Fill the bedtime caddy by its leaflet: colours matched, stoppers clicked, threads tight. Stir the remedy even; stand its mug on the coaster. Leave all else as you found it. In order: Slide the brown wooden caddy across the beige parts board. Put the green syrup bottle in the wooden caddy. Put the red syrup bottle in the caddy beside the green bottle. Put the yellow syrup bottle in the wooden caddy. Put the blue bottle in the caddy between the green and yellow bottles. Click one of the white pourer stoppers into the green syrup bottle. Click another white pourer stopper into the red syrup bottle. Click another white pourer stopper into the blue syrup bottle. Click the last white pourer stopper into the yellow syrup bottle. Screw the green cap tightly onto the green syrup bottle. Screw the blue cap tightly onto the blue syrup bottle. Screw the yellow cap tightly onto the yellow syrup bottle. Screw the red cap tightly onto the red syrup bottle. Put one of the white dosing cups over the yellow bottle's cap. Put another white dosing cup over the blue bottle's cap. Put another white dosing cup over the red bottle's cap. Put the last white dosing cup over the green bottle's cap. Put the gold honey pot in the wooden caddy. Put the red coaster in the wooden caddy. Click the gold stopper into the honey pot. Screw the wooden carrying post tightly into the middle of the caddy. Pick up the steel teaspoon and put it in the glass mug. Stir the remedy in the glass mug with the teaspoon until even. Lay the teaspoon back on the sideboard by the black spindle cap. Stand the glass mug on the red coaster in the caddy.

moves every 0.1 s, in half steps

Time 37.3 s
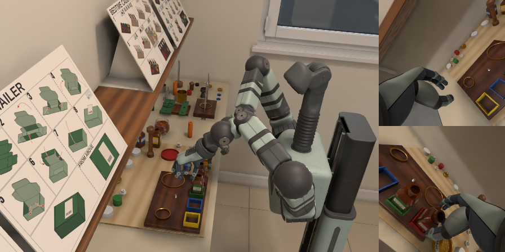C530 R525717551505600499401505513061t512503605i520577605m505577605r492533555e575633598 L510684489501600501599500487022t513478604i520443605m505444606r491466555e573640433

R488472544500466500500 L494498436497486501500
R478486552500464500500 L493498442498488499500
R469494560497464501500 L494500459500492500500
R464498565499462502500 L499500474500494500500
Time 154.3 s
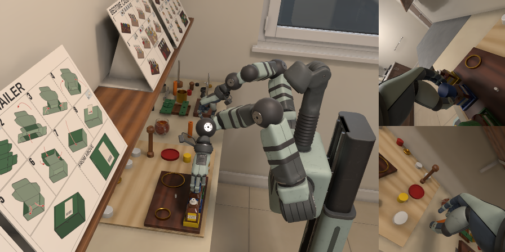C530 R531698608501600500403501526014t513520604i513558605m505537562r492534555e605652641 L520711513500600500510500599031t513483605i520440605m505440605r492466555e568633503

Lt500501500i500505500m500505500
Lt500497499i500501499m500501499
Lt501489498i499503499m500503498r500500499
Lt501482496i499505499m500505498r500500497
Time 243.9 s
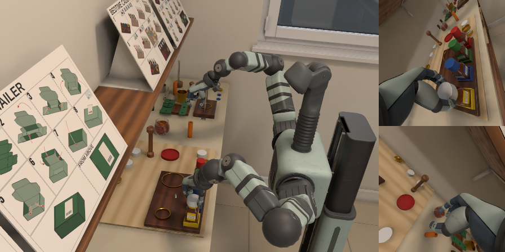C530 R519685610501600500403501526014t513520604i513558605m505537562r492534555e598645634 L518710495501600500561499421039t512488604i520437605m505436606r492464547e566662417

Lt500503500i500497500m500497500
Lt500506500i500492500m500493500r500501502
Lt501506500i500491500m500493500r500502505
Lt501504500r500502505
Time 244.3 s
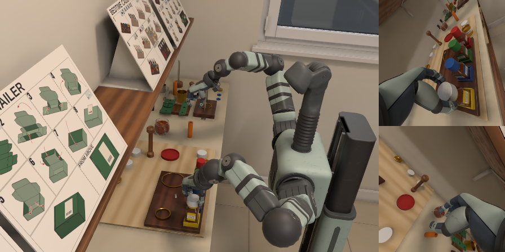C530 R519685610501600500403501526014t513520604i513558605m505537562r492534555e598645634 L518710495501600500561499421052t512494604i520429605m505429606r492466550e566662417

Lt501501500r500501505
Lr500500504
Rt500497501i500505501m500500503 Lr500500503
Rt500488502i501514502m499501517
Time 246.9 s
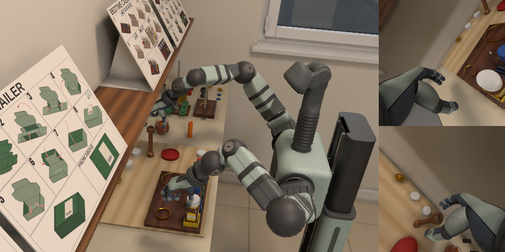C530 R477699586501600500402501518062t513503604i520577605m505578605r492534555e563646608 L505698477500600500597500475054t513494604i520427605m505428606r492466555e568656420

R434570463499496502500m500499500 L476490458499464502500
R438576467 L478490459499466502500
R441580470501496503500 L485492470499472502500e503480514
R445578472 L491494480500482500500e506480513
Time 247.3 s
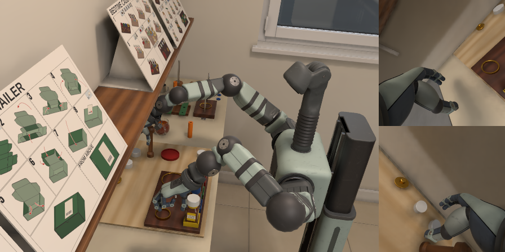C530 R462716578501600500401501515062t513502604i520577605m505577605r492534555e550656598 L500696468499600500600501500054t513494604i520427605m505428606r492466555e569653422

R455566478500498500500 L497496493500492500500
R462554482500498500500 L501498498
R475536487499498502500
R485522493 L503498502
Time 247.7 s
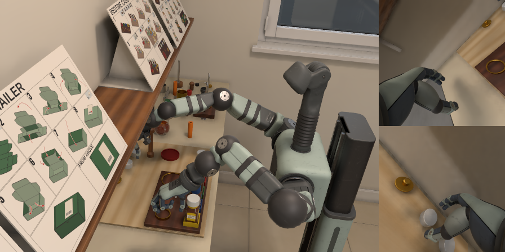C530 R453728574501600500401501513062t513502604i520577605m505577605r492534555e543666590 L499696467500600500600500503054t513494604i520427605m505428606r492466555e570652422

hold
R502500501
hold
hold
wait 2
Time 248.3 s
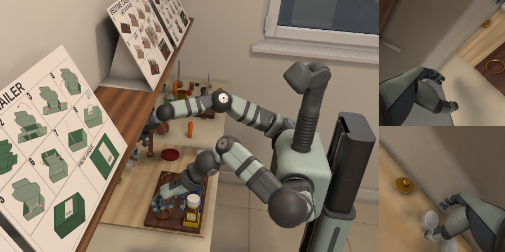C530 R452729574501600500401501513062t513502604i520577605m505577605r492534555e543668589 L499696467500600500600500503054t513494604i520427605m505428606r492466555e570652422

hold
R504500505 L502498504
R503500507
hold
L501498503
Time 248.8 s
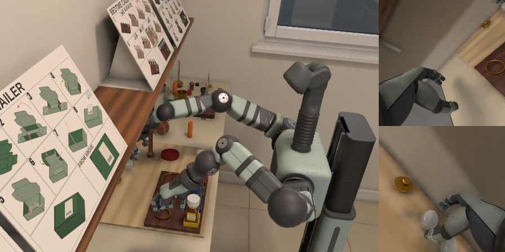C530 R452730574501600500401501513062t513502604i520577605m505577605r492534555e543668590 L499696467500600500600500503054t513494604i520427605m505428606r492466555e569652422

hold
hold
R503504502
R503512502t500501500i500499500m500499500
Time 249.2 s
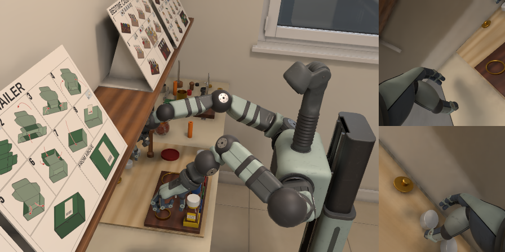C530 R452730574501600500401501513062t513502604i520577605m505577605r492534555e543668590 L499696468500600500600500503054t513494604i520427605m505428606r492466555e569652423

R501522503t500505500i500495500m500495500
R501528503503500499500
R502524501t500505500i500495500m500495500
R504514500t500505500i500495500m500495500
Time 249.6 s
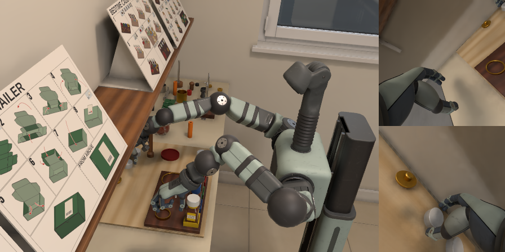C530 R452735575501600501401501513052t513507604i519572605m505572605r492534555e542670590 L499696468500600500600500503054t513494604i520427605m505428606r492466555e569652423

R503506502i500495500m500495500
Rt500504500i500495500m500495500
Rt500504500i500495500m500495500
Rt500504500i500495500m500495500
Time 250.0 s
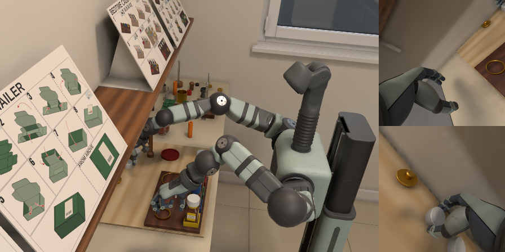C530 R452736575501600501401501513041t513511604i519565605m505566605r492534555e541671590 L499696468500600500600500503054t513494604i520427605m505428606r492466555e569652423

Rt500504500i500495500m500495500
Rt500499500i501500500m500495500
Rt500502500i500499500m500499500
Rt501510499i500496499m500497499r500500499
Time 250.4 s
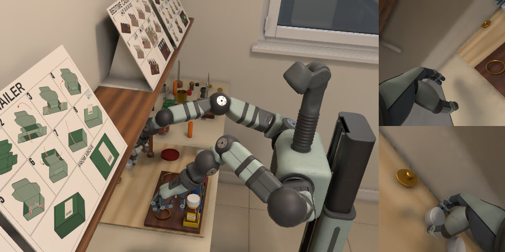C530 R452736575501600501401501513038t513511605i520563606m505562606r492534555e541671590 L499696468500600500600500503054t513494604i520427605m505428606r492466555e569652423

Rt501515498i499493499m500496498r500500497
Rt500511498i499495499
R504498500t500512498i499494499m500495498
R509492496m500494498r500500498
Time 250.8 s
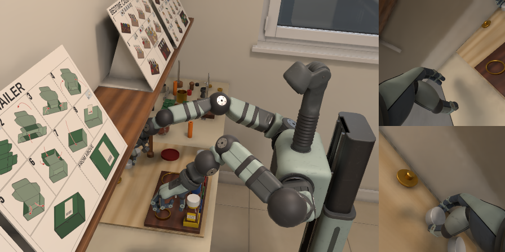C530 R452736574501600501401501513036t512514604i520563605m505562605r492534552e542671590 L499696468500600500600500503054t513494604i520427605m505428606r492466555e569652423

R516482489499498502500t501512498r500500498
R526476480500496500500i500493499r500500498
R534472474500496500500t501513498r500500498
R547466461498496499500r500501498
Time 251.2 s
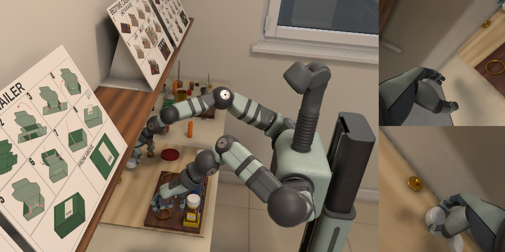C530 R458731569501600501401501511036t512514604i521563605m505562605r492534550e544665592 L499696468500600500600500503054t513494604i520427605m505428606r492466555e569652423

R560462450498494499500i499493499r500501498e521462512
R570458442500492500500e523460509
R575456438500492500500e525458501
R576456436500492500500t502516497i499492498m500493498r500501499e526460492
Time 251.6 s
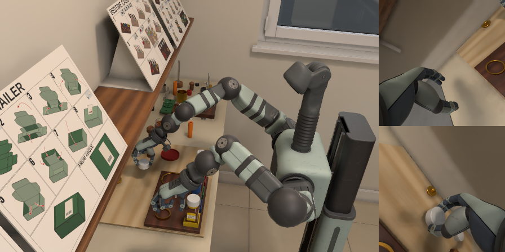C530 R473722556500600501400500505036t512514604i520562605m505562605r492535548e550656594 L499696468500600500600500503054t513494604i520427605m505428606r492466555e569652423

R574456435501492498500t502517497m500492498e524462487
R577456434501492498500r500501499
R577458434498492499500
R576460436498492499500m500493498
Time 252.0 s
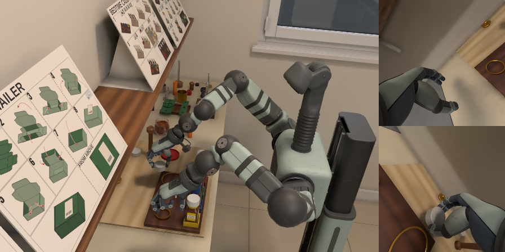C530 R489713542501600501400501499035t513514604i520562605m505562605r492536547e555647591 L499696467500600500600500503054t513494604i520427605m505428606r492466555e569652423

R576458436501492498500
R577460434501492498500
R577464434500492500500
R577472434500490500500
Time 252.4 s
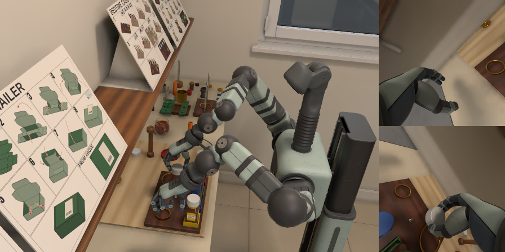C530 R505705527500600501400501493035t513514604i520562605m505562605r492536547e562640585 L499696467500600500600500503054t513494604i520427605m505428606r492466555e569652423

R577480434501490498500
R570494442501492498500e513492463
R557506452
R537508469498496499500
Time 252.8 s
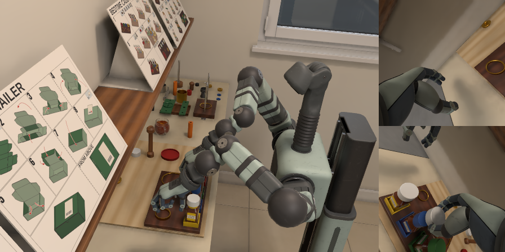C530 R519704514501600502401501488035t513514604i520562605m505562605r492536547e566637576 L499696467500600500600500503054t513494604i520427605m505428606r492466555e569652423

R525506482
R514502492
L503498502
hold
hold
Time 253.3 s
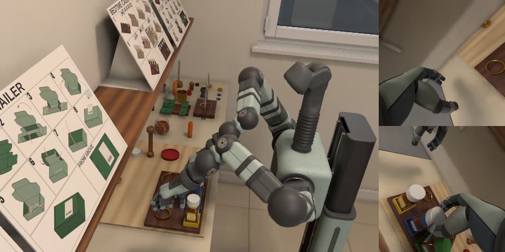C530 R520705513501600501401501487035t513514604i520562605m505562605r492536547e566637575 L499696468500600500600500503054t513494604i520427605m505428606r492466555e569652423

hold
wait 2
R500508504498500499500
R497516505497500498500
R498520503
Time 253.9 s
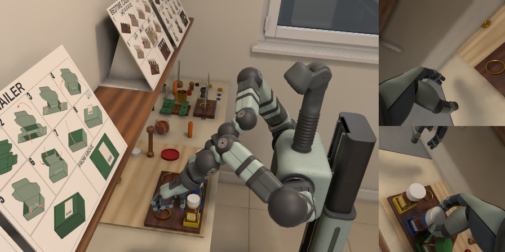C530 R520707513502600500401502487035t513514604i520562605m505562605r492536547e565638576 L499696467500600500600501503054t513494604i520427605m505428606r492466555e569652423

R502522501498500499500
R504520500
R502516501
R501508503
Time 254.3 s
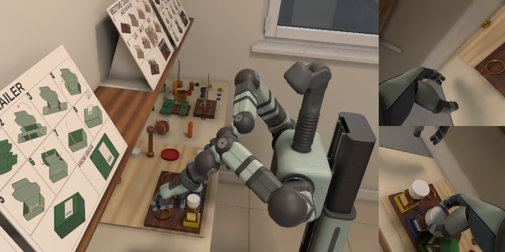C530 R520711513503600500401503487035t513514604i520562605m505562605r492536547e563639576 L499696467500600500600500503054t513494604i520427605m505428606r492466555e569652423

hold
R503500502
hold
Rt501513498i499494499m500495499
Rt500504500i500498500m500498500
Rt500499500i500501500m500501500
R502498501
Ri500501500m500501500
Rt500499500i500501500m500501500
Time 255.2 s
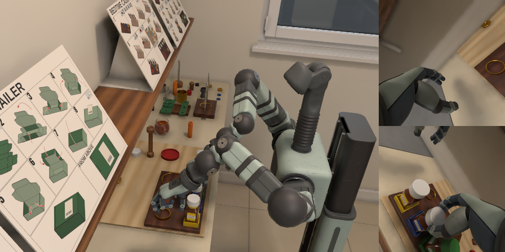C530 R520711513503600500401503487039t513512604i521564605m505563605r492536547e563639576 L499696468500600500600500503054t513494604i520427605m505428606r492466555e569652423

Rt500497500i500503500m500503500
Rt500493500i500507500m500508500r500499502
R502498504t500494500i500507500m500508500r500498505
Rt500497500i499505500r500498506
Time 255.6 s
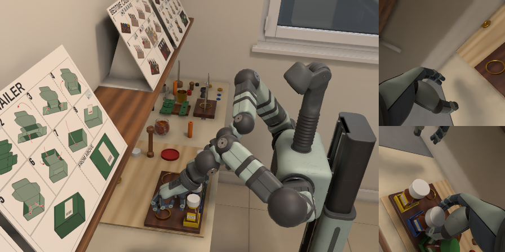C530 R520711513503600500401503487052t512506604i521571605m505571605r492534550e563639576 L499696468500600500600500503054t513494604i520427605m505428606r492466555e569652423

R501496503t500501500i499501500m500501500
R501488505500498500500t500498500i500503500m500503500r500500504
R500478512500496500500t500496500i500505500m500505500
R497468528500492500500
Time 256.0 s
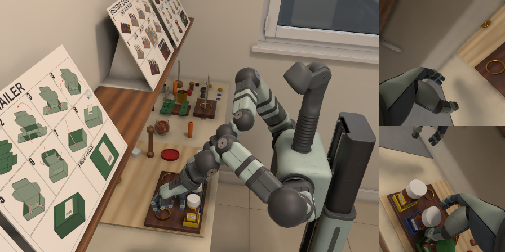C530 R519708515503600500401503485059t512504605i520575605m505575605r492534555e564638578 L499696467500600500600500503054t513494604i520427605m505428606r492466555e569652423

R497464545500490500500
R502474567499488502500
R509486582499486502500e510506597
R516496594500484500500e512514605
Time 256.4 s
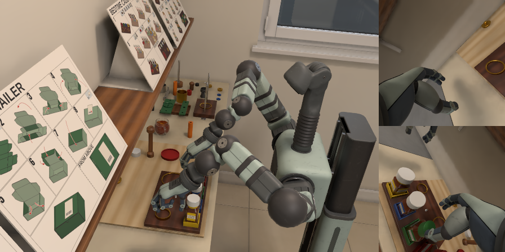C530 R520703530502600500403502475061t512502605i520576605m505577605r492534555e567638594 L499696468500600500600500503054t513494604i520427605m505428606r492466555e569652423

R519506597500484500500e520522607
R519514600500486500500e526530609
R518520599500486500500
R514526597500484500500
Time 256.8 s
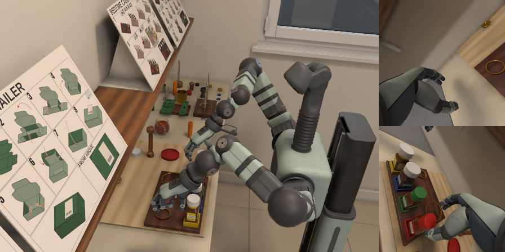C530 R524707552502600500407502464061t512502605i520576605m505577605r492534555e572644618 L499696468500600500600500503054t513494604i520427605m505428606r492466555e569652423

R512532596500484500500
R512536593502484501500
R513540592502484501500
R513544592500484500500
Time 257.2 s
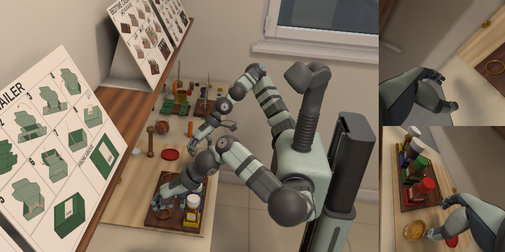C530 R526716572502600500412501453061t512502605i520576605m505577605r492534555e582657638 L499696468500600500600500503054t513494604i520427605m505428606r492466555e569652423

R513544592500484500500e554584570
R514544590500484500500
R511542586502484501500
R511536572502486501500
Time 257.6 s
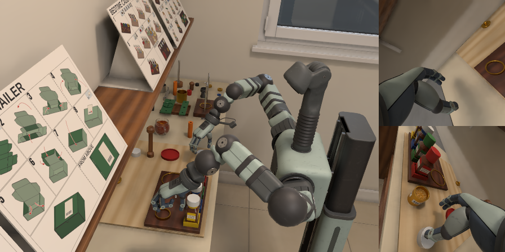C530 R528725591501600500418501443061t512502605i520576605m505577605r492534555e595674650 L499696468500600500600500503054t513494604i520427605m505428606r492466555e569652423

R508528556500490500500
R506518536500494500500
R506512522500496500500
R503504511
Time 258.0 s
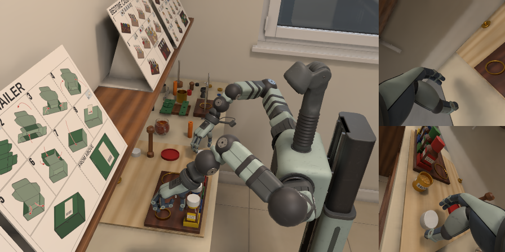C530 R529729598501600499421501439061t512502605i520576605m505577605r492534555e601681653 L499696468500600500600500503054t513494604i520427605m505428606r492466555e569652423

hold
R501498498502500501500
hold
hold
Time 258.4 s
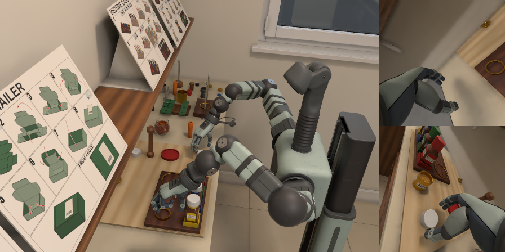C530 R529729598501600500421501439061t512502605i520576605m505577605r492534555e601681653 L499696468500600500600500503054t513494604i520427605m505428606r492466555e569652423

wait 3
R501500498
hold
R501498498
R501498498
hold
hold
R503506499
R503514499t500502500i500497500m500498500
